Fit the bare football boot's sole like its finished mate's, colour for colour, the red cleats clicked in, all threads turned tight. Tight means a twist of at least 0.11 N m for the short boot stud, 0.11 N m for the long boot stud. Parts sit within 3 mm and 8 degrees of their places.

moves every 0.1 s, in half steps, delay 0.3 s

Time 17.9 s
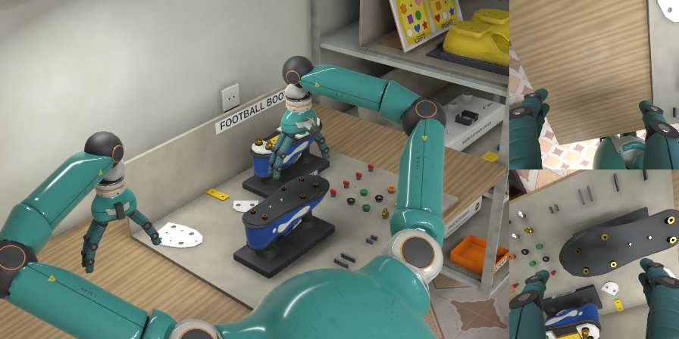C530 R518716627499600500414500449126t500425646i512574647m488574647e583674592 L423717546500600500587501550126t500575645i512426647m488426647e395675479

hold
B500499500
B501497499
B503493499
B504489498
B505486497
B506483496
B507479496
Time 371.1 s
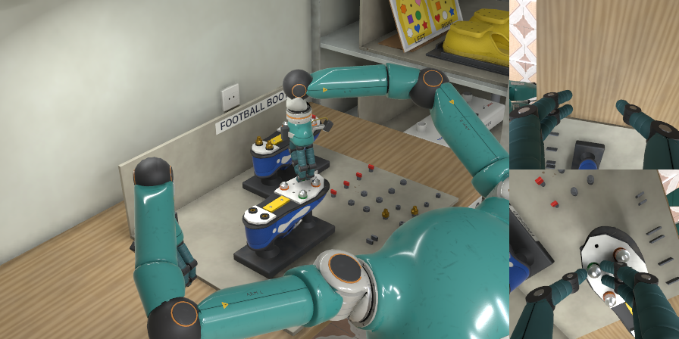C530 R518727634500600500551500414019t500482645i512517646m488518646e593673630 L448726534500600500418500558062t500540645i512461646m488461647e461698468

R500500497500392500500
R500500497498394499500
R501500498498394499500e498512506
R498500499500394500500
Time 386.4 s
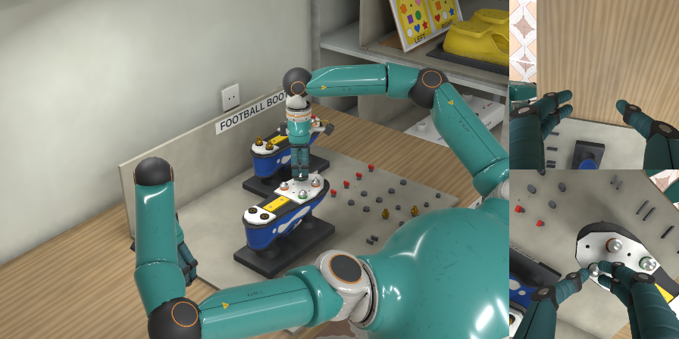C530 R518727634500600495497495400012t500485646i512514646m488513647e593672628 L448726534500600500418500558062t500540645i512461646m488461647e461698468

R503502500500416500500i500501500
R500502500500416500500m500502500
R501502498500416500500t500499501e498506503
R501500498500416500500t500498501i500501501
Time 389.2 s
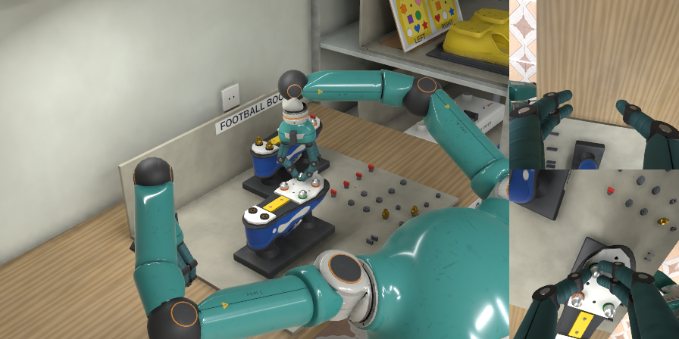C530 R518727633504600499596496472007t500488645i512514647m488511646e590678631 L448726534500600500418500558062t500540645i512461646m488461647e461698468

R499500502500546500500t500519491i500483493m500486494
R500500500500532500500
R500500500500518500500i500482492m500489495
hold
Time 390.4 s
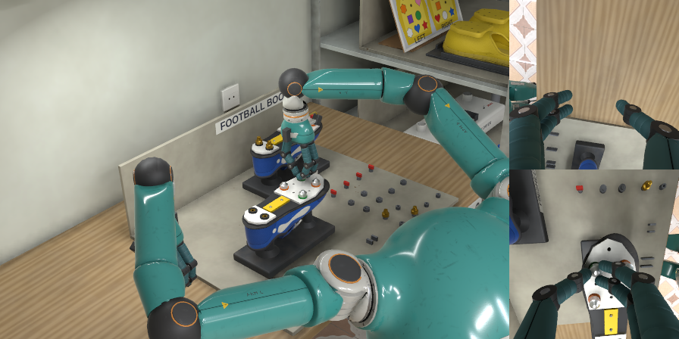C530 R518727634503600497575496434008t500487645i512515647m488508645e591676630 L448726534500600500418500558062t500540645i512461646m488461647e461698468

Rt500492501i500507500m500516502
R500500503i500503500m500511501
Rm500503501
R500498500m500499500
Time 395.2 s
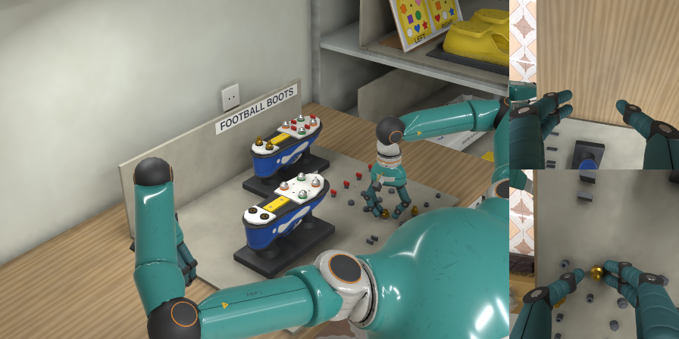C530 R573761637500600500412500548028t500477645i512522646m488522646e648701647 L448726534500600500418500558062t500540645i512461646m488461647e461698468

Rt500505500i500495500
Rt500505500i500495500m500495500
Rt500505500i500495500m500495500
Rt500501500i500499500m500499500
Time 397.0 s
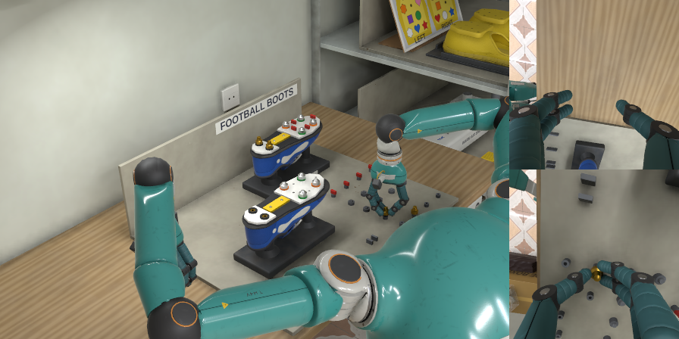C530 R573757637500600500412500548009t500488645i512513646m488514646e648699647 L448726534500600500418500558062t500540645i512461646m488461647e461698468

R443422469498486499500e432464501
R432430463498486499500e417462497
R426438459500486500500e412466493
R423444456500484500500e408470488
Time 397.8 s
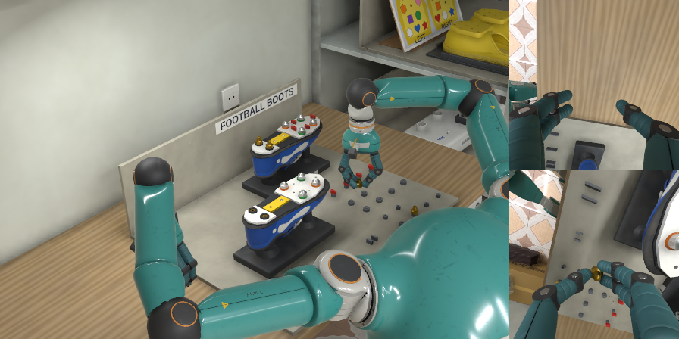C530 R550728624501600500405501531008t500488645i512513646m488514646e618686645 L448726534500600500418500558062t500540645i512461646m488461647e461698468

R412466450499486502500
R412474450499484502500
R409480451502484501500
R409486451502486501500
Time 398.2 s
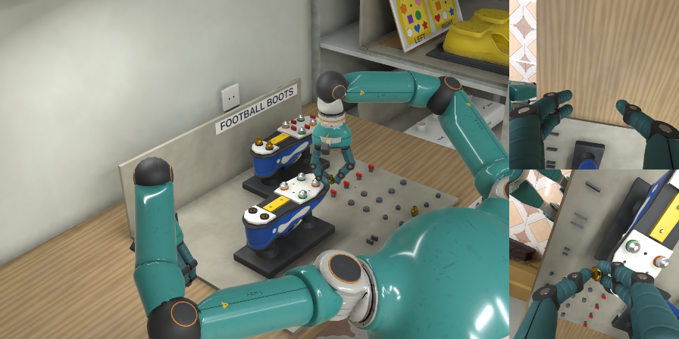C530 R532720614501600500402501520008t500488645i512513646m488514646e597681636 L448726534500600500418500558062t500540645i512461646m488461647e461698468

R412494450500486500500
R420506454499484502500
R429516461500484503500
R446526472500488503500
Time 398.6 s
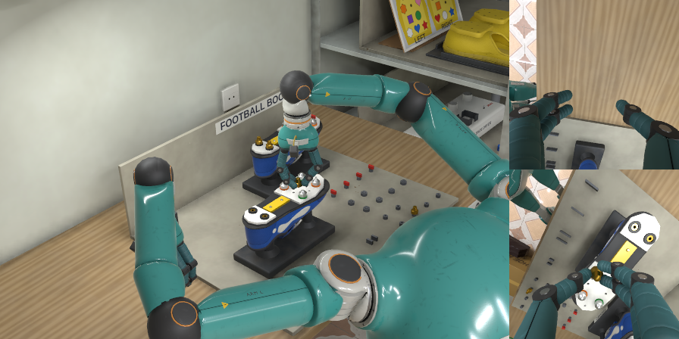C530 R514716604501600500401501510008t500488645i512513646m488514646e582679626 L448726534500600500418500558062t500540645i512461646m488461647e461698468

R465534480500490500500
R482530491e490510490
R492522497
R500510500500500503500
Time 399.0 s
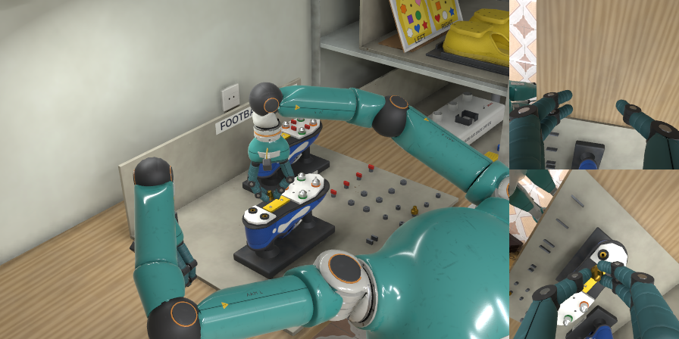C530 R499719595500600500400500499008t500488645i512513646m488514646e569682614 L448726534500600500418500558062t500540645i512461646m488461647e461698468

R500504500
hold
R500500500
hold
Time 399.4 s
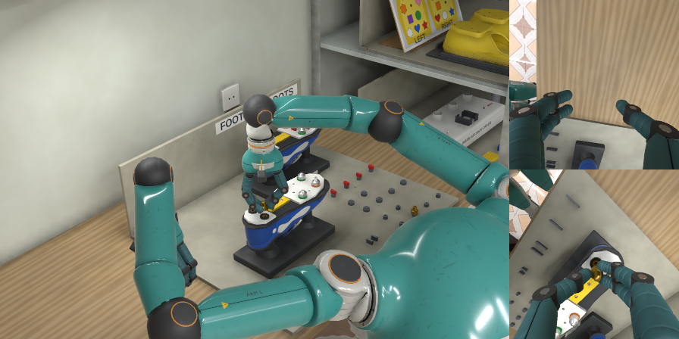C530 R497724594500600500400500497008t500488645i512513646m488514646e567683613 L448726534500600500418500558062t500540645i512461646m488461647e461698468

hold
R499510494
R498520489
R499518492
R501508496
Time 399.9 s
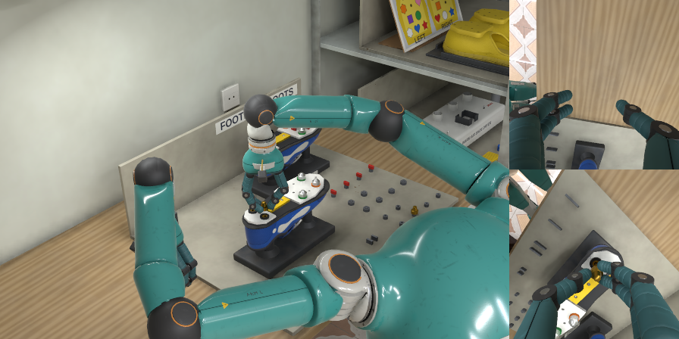C530 R497724594500600500400500497008t500488645i512513646m488514646e567683613 L448726534500600500418500558062t500540645i512461646m488461647e461698468

R500504500
R500504500
R500506500
hold
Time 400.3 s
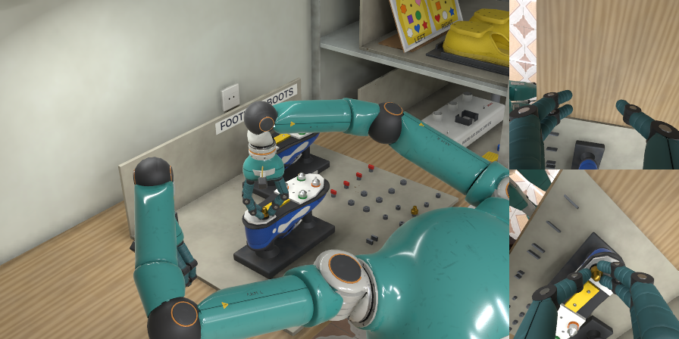C530 R497727592500600500400500497008t500487645i512512646m488514646e567685613 L448726534500600500418500558062t500540645i512461646m488461647e461698468

hold
R500500500
R499494502
R499488504
R500484510
R500486510
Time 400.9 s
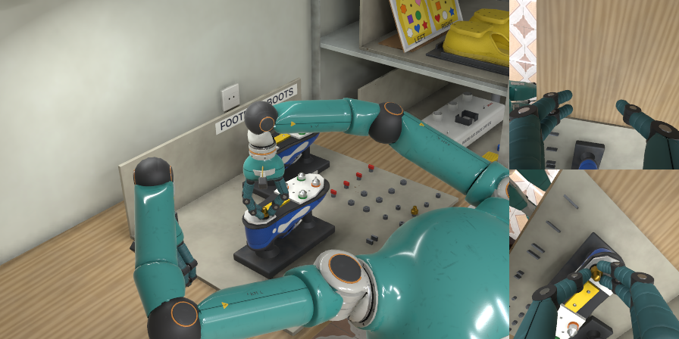C530 R497727592500600500400500497008t500487645i512512646m488514646e567685614 L448726534500600500418500558062t500540645i512461646m488461647e461698468

hold
Rt500508497i500491497
hold
R500498507
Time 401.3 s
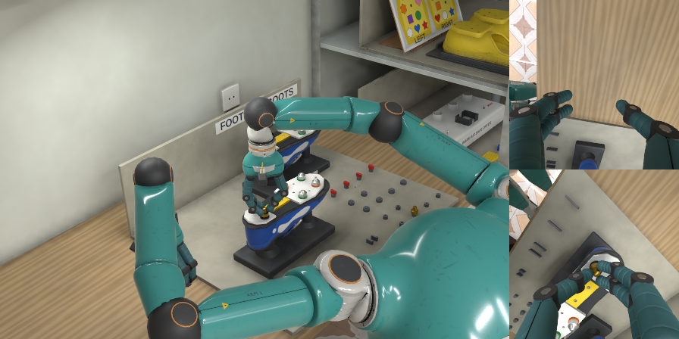C530 R497725593500600499400500496004t500490644i512512646m488509644e567684613 L448726534500600500418500558062t500540645i512461646m488461647e461698468

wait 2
R499498504t500504498i500495498m500499500
R500498503t500500499i500501500m500501500
R500500500t500498500i500502500m500502500
R501500498t500497500i500503500m500503500
R500500497t500496500i500504500m500504500
R500500497t500494501i500505500m500505501
Rt500495501m500505502
Rt500496501i500502500m500504502
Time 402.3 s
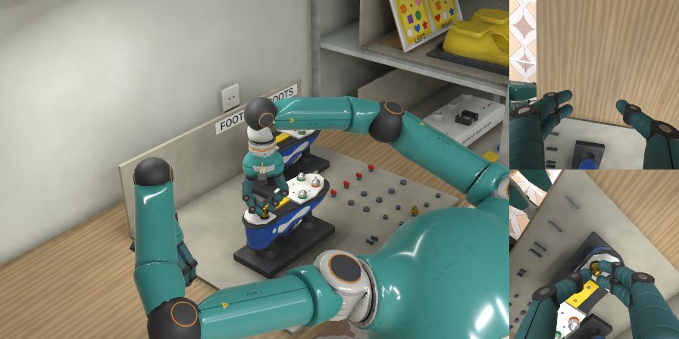C530 R497725593500600500400500497008t500487644i512514647m488511644e567684613 L448726534500600500418500558062t500540645i512461646m488461647e461698468

Rm500503501
hold
Rt500499500m500502500
hold
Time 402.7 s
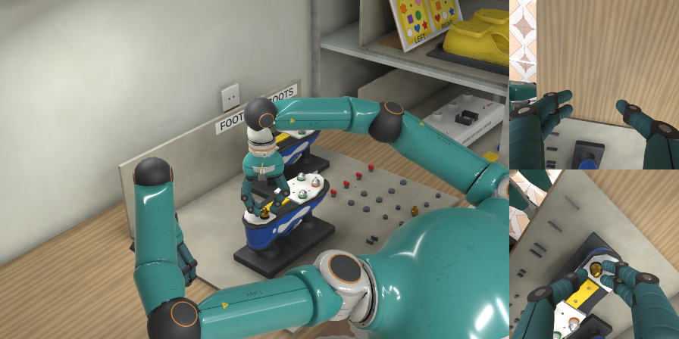C530 R497725592500600500400500497020t500481645i512518647m488518646e567684613 L448726534500600500418500558062t500540645i512461646m488461647e461698468

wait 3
R500502500500508500500
R498504499500516500500
R500506500500504500500
R500506500500488500500
R500506500500488500500
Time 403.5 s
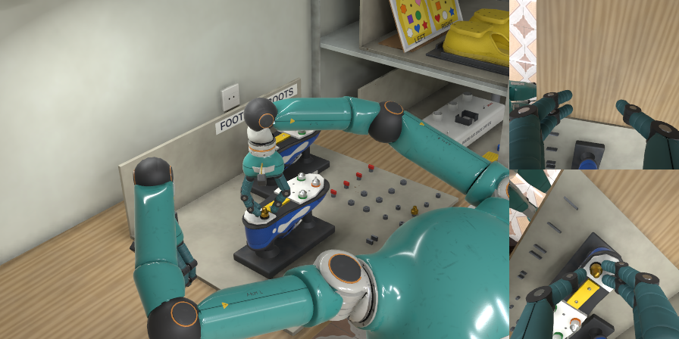C530 R497726592500600500400500503021t500481645i512518647m488518646e567684613 L448726534500600500418500558062t500540645i512461646m488461647e461698468

R500506500
hold
hold
hold
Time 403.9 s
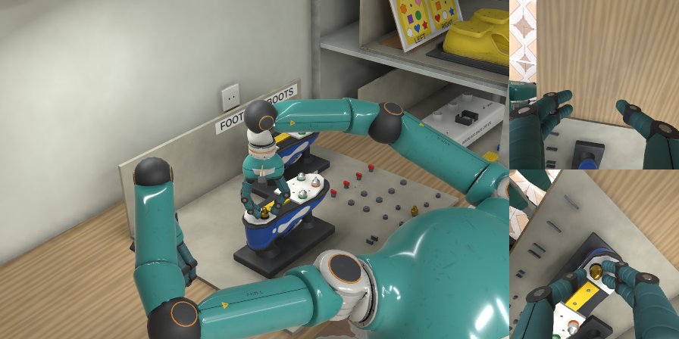C530 R497727592500600500400500496021t500481645i512518647m488519646e567685613 L448726534500600500418500558062t500540645i512461646m488461647e461698468

R501500498t500505500i500495500m500496500
R500500497
R500500497500502500500t500505500i500494500m500496500
Rt500505500i500494500m500501500
Rt500503500i500494500m500501500
R500500500500502500500t500499500i500494500
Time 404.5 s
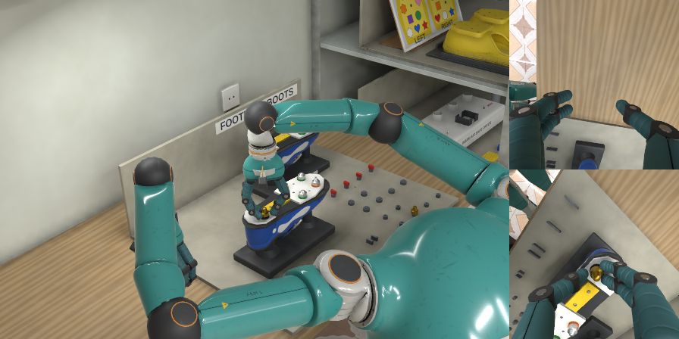C530 R497727592500600500400500497015t500484645i512515647m488516646e567685613 L448726534500600500418500558062t500540645i512461646m488461647e461698468

Ri500493499
R500500500500508500500t500503499i500497499m500498500
R500500500500546500500t500507498i500495498m500496499
R501500498500586500500t500507498
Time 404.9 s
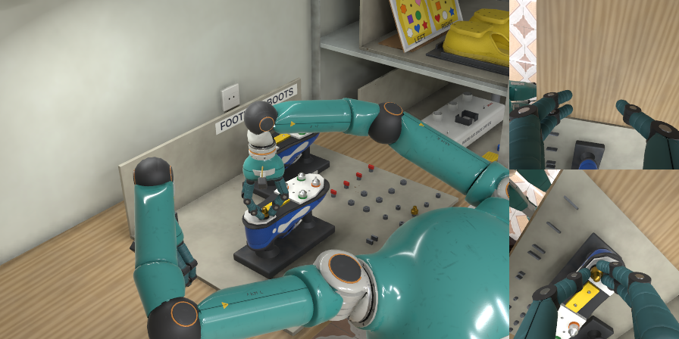C530 R497727592500600500400500498011t500485646i512511648m488517647e567685613 L448726534500600500418500558062t500540645i512461646m488461647e461698468

R500500500500604500500t500507497i500495497m500495498
R500500500500608500500i500495497m500494497
R500500500500608500500t500507497i500495497m500493497e503482492
R500500500500608500500i500494497m500492497
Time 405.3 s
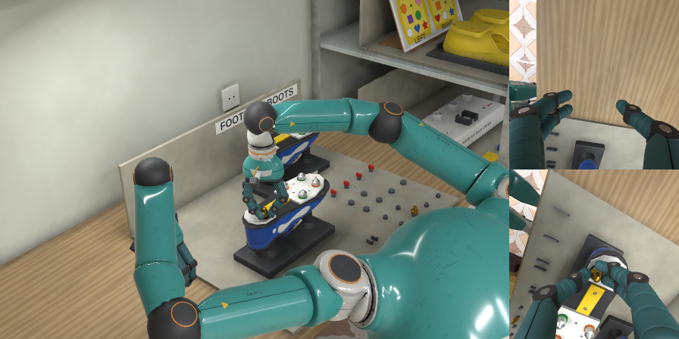C530 R497727591500600500405500531008t500487645i512509647m488517647e567684613 L448726534500600500418500558062t500540645i512461646m488461647e461698468

R500498500501608498500t500507497
R500498500501608498500m500491498
R501498498502608501500i500494498
R503498500502608501500
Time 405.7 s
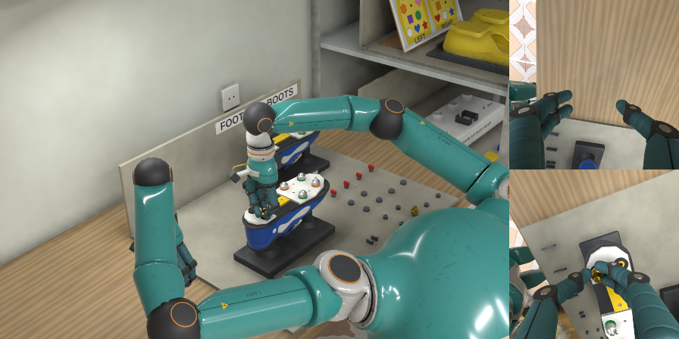C530 R496727591500600500456500590007t500489645i512508646m488517646e567681611 L448726534501600500418500558062t500540645i512461646m488461647e461698468

R503498500500608500500
R501498498500608500500e503482490
R502498497500608500500
R502498497500608500500
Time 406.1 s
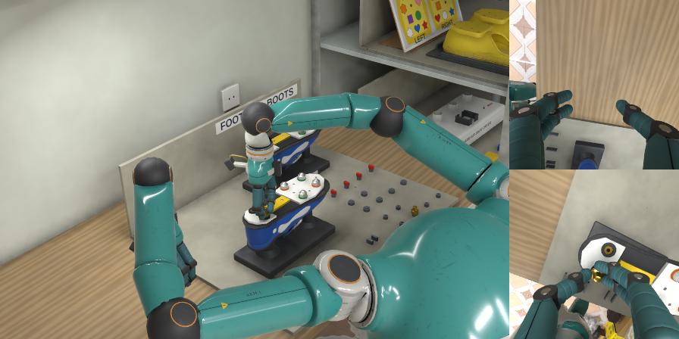C530 R495727592500600500544500590007t500488645i512508647m488516647e568678609 L448726534501600500418500558062t500540645i512461646m488461647e461698468

R504498495500606500500
R502498494500606500500
R502498494499608502500e505480486
R500498493499608502500
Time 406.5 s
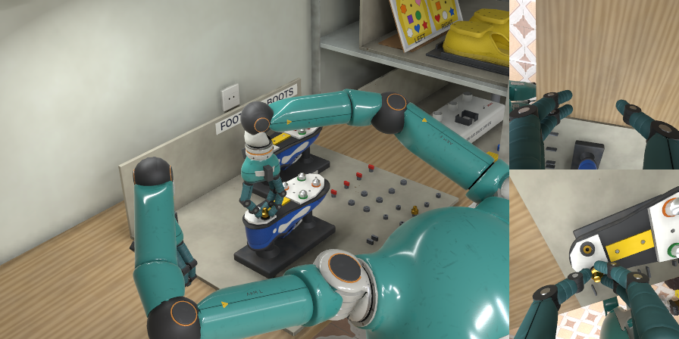C530 R495727593500600501592500539007t500488645i512508647m488516647e568676608 L448726535500600500418500558062t500540645i512461646m488461647e461698468

R500498493499608502500
R500498493500608500500
R499498492500608500500e500494493
R498498493499606502500
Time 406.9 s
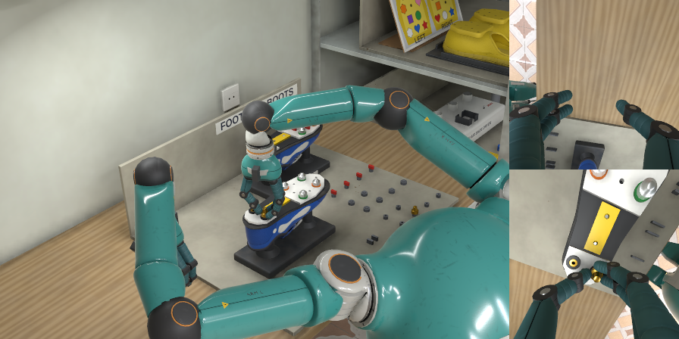C530 R496727594500600501588500452007t500488645i512508647m488516647e570671605 L448726534500600500418500558062t500540645i512461646m488461647e461698468

R498498493499606502500e504498501
R499498494499608502500e499502504
R496500495500608500500t500509497i500496498m500493497e500502500
R496500495500608500500
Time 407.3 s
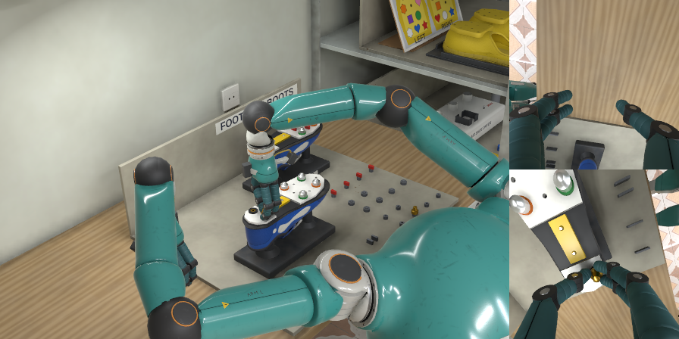C530 R496727593500600500526500403007t500488645i512507646m488515647e570670605 L448726535500600500418500558062t500540645i512461646m488461647e461698468

R498498496502608501500
R498498496502600501500
R497498498500564503500
Ri500497499
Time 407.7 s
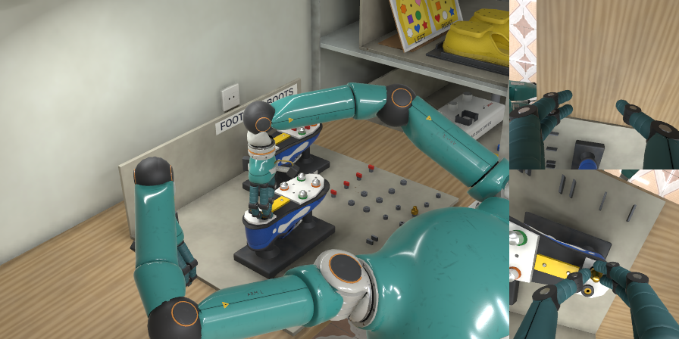C530 R497727593501600500448500415007t500487646i512507646m488515646e571669604 L448726534500600500418500558062t500540645i512461646m488461647e461698468

hold
hold
Rt500507497i500498499m500495498
R497498500500490500500t500502500i500499500m500499500
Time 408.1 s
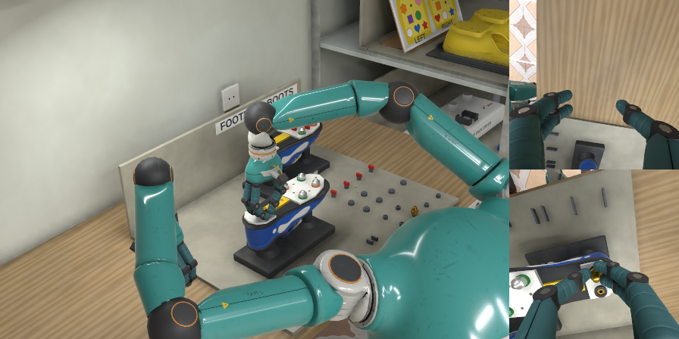C530 R497727592500600500420500440007t500487646i512507646m488515646e571667602 L448726534500600500418500558062t500540645i512461646m488461647e461698468

R496500499500454500500t500499500i500501500m500501500
R494500501500416500500t500498500i500502500m500502500
R495500504497396500500t500497500i500504500m500504500
R496500502497390500500t500497499i500506500m500505500
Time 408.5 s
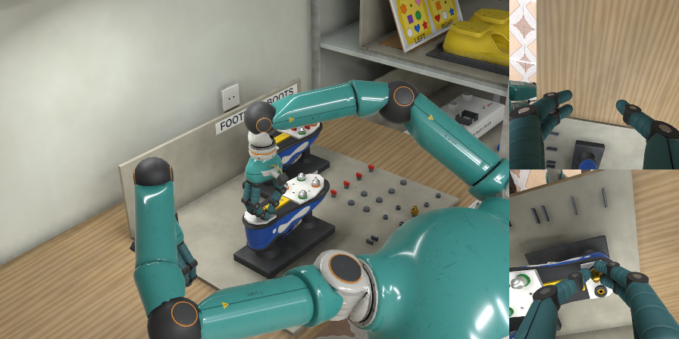C530 R497727592500600500421500438008t500487646i512508647m488516646e571667603 L448726534500600500418500558062t500540645i512461646m488461647e461698468

R497500500500392500500t500496499i500510499m500503500
R497500500500394500500i500510499m500499500
R498500499500394500500t500499500i500505500
R498500499500394500500
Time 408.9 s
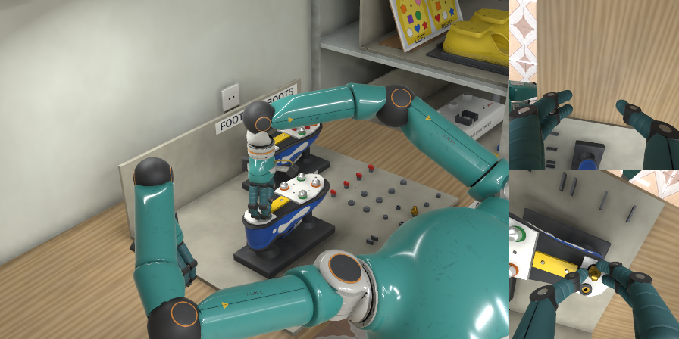C530 R496727593500600500490500401017t500482646i512513647m488520646e570672606 L448726534500600500418500558062t500540645i512461646m488461647e461698468

R498500499500394500500i500499500
R497500498500394500500i500499500
R498502499500394500500
R498500499500394500500
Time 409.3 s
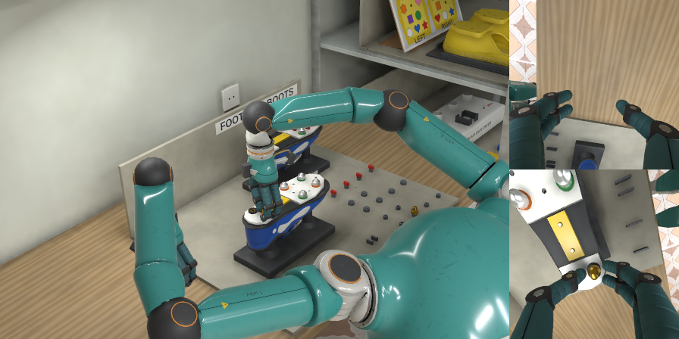C530 R496727592500600500564500423022t500480646i512520646m488519646e569676609 L448726534500600500418500558062t500540645i512461646m488461647e461698468

R501500498500394500500
R501500498500392500500e498506503
R501500498500394500500
R500500497500394500500
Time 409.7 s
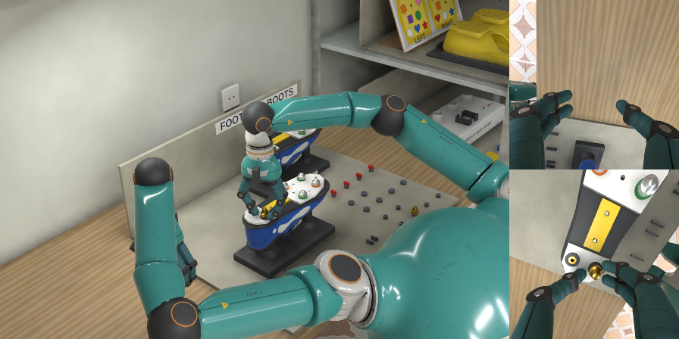C530 R495727592500600500600500492021t500480646i512519646m488518646e568679610 L448726534500600500418500558062t500540645i512461646m488461647e461698468

R501502498500394497500
R501502498501394498500
R501500498500394500500
R503500500498394499500
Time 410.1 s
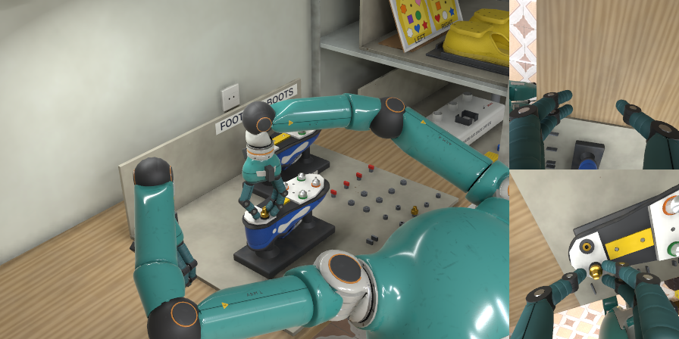C530 R495727592500600500575500566021t500480646i512519646m488518646e567682611 L448726534500600500418500558062t500540645i512461646m488461647e461698468

R503500500498394499500
R502500501500394500500
R502500501500392500500
R502500501500394500500
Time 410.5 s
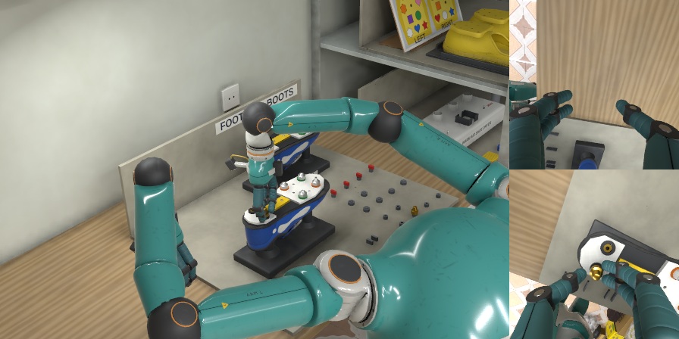C530 R496727591500600500515500599021t500480646i512519646m488518646e566684612 L448726534500600500418500558062t500540645i512461646m488461647e461698468

R502500501498394499500
R502500501498394499500
R502500501500394500500
R502502501500400500500
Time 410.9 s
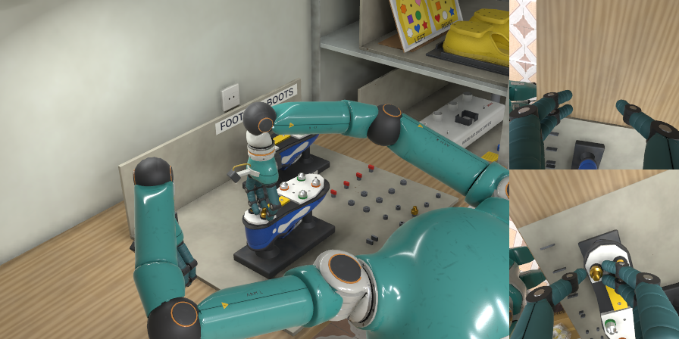C530 R496727592500600500440500580021t500480646i512519646m488518646e566686613 L448726534500600500418500558062t500540645i512461646m488461647e461698468

R500506503500428500500
R500510503500460500500
R500506500500484500500
R501504498
